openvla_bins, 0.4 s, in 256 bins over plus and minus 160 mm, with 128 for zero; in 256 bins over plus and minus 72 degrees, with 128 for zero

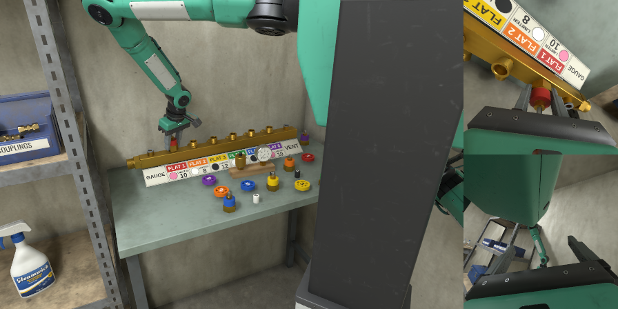R 332 -57 714, -77 -64 -1, 57 -69 44, 110. L -221 -37 1197, -20 77 60, -65 36 -68, 38. Base. Camera 609, -2 -89 -45

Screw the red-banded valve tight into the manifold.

128 128 128 128 128 128 255 128 129 128 128 128 128 120 128 128 128
